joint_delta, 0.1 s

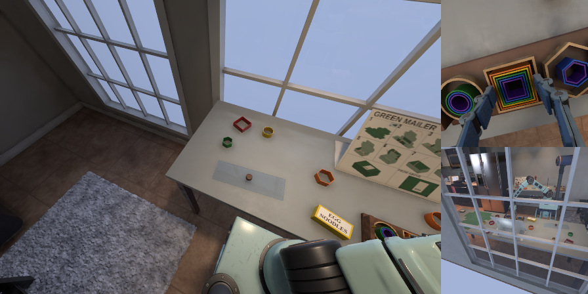R joints 56 47 -3 92 4 41 -60, 309 -461 60, 0 0 -100, -2 -100 0, 65. Torso joints 385. Base. Camera -15 165 710, 52 24 -82, 41 -91 0

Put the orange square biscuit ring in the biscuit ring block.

R505501504500503499495525
